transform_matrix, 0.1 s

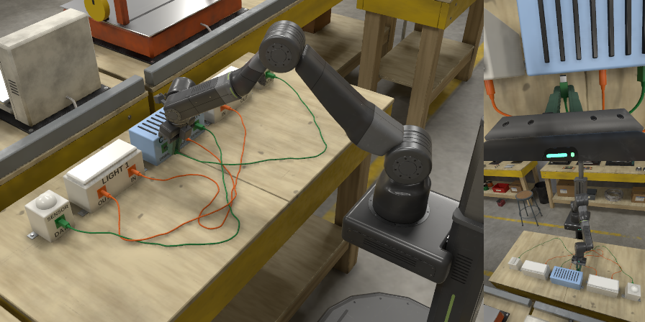R 729 186 920, 26 0 -97, 0 -100 0, 14. Base. Camera -343 1223 1987, 49 -63 -61, -80 -60 -2
matrix: 0.966 -0.003 0.257 0.729 -0.003 -1.000 0.001 0.186 0.257 -0.002 -0.966 0.920; gripper: 0.014
base: 0.000 0.000 0.000

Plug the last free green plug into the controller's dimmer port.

matrix: 0.966 -0.002 0.260 0.739 -0.004 -1.000 0.005 0.186 0.260 -0.006 -0.966 0.920; gripper: 0.000
